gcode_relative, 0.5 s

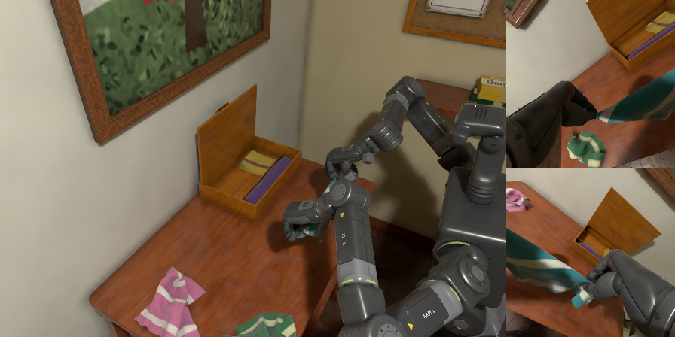R 435 -19 226, 6 7 -100, 100 0 6, 0, tips 13 37 125, 20 49 125, 5 49 126, -12 47 122, -28 49 109. L 451 240 231, 7 0 -100, -100 0 -7, 0, tips 12 -43 125, 19 -49 125, 3 -49 127, -12 -47 122, -28 -49 109. Camera 237 894 982, 37 -69 -62, -88 -47 0

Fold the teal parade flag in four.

T1 G91 G1 X16.3 Y3.3 Z-36.4 A0.0 B-0.1 C2.6 S0.6
T2 G91 G1 X8.1 Y3.2 Z-39.2 A0.0 B0.0 C0.0 S0.2
